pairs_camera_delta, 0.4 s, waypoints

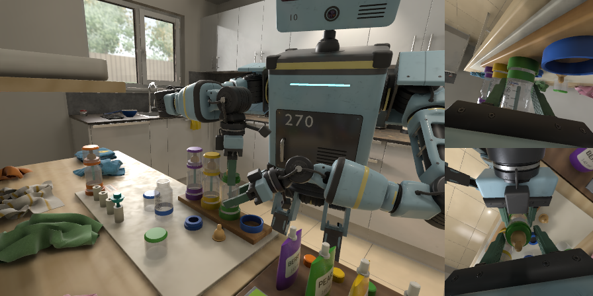R 24 79 648, -3 97 24, 0 24 -97, 60. L 23 145 665, -86 42 29, -20 23 -95, 50. Base. Camera 380, 3 -97 -25

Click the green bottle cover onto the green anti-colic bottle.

R: position x=-11 y=-32 z=-19 rotation rx=+0.1 ry=-3.0 rz=-0.8 | L: position x=+0 y=+0 z=+0 rotation rx=+0.0 ry=+0.0 rz=+0.0 grip=-10 | base forward=+0 left=+0 turn_left=+0.0
